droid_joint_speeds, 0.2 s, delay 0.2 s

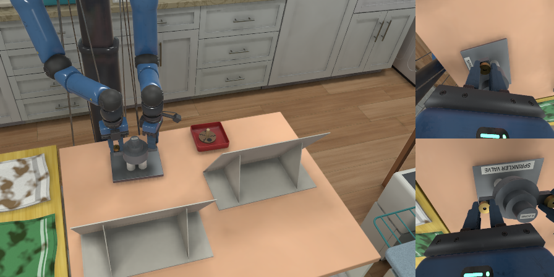R joints -42 21 82 0 -103 29, 436 106 975, 0 0 -100, -23 97 0, 23. L joints 5 -2 111 0 -109 -112, 416 242 976, 0 0 -100, 95 -30 1, 23. Torso joints 828. Base. Camera 1489 264 2040, -71 12 -69, 10 99 8

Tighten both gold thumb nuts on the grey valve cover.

[0.00, -0.01, 0.01, 0.00, 0.00, 1.23, 0.62, 0.00, 0.00, 0.00, 0.00, -0.01, -1.26, 0.62, 0.000, 0.000, 0.000, 0.00]
